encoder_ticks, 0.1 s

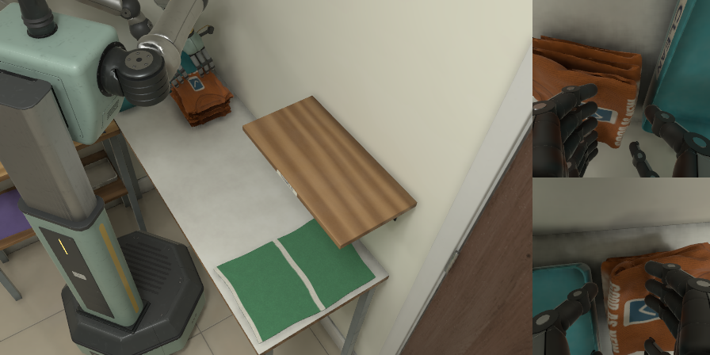R joints 93 -3 -129 61 -68 9 -76, 629 -91 878, 10 -26 -96, -63 -77 14, 56, tips 0 -37 145, 23 36 146, 0 36 146, -23 36 147. L joints 87 19 -113 93 -45 -10 34, 552 -23 872, 20 -32 -93, 61 78 -14, 56, tips 0 37 145, 23 -36 146, 0 -36 146, -23 -36 147. Torso joints 793. Base. Camera -725 -832 2130, 59 21 -78, 35 -94 1
3111,2016,585,2738,1273,2154,1183,56,0,-37,145,23,36,146,0,36,146,-23,36,147,3032,2266,768,3111,1540,1929,2437,56,0,37,145,23,-36,146,0,-36,146,-23,-36,147,793,0,0,2048

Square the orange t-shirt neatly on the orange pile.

3118,2024,591,2749,1271,2157,1183,58,0,-39,145,23,38,146,0,37,146,-23,38,147,3037,2268,771,3119,1534,1929,2442,59,0,39,145,23,-38,146,0,-38,146,-23,-38,147,793,0,0,2048
